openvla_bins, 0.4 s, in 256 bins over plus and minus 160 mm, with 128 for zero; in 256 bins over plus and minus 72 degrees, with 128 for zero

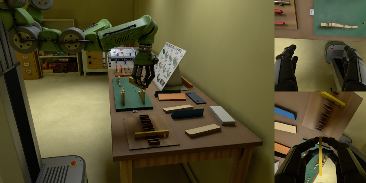R 26 -34 894, -5 94 32, -83 14 -54, 2, tips 19 -8 146, 18 10 146, -18 9 145, -18 -9 145. L -220 -207 1397, -1 93 37, 17 37 -91, 126, tips 18 74 147, 18 -74 147, -18 -74 147, -18 74 147. Base. Camera 1259, 0 -93 -37

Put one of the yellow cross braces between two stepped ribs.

131 107 185 124 71 109 0 128 128 128 128 128 128 128 128 128 128 128 128 128 128 128 128 128 128 255 128 128 128 128 128 128 128 128 128 128 128 128 128 128 128
